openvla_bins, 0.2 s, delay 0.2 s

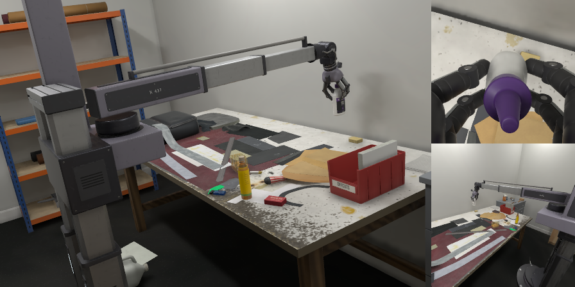R 582 -228 2044, 36 79 50, 73 10 -68, 32, tips 19 -19 146, 18 29 146, -18 25 146, -18 -23 146. Camera 667, -14 -95 -28

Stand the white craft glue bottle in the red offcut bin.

125 138 95 132 154 135 35 128 128 128 128 128 128 128 128 128 128 128 128
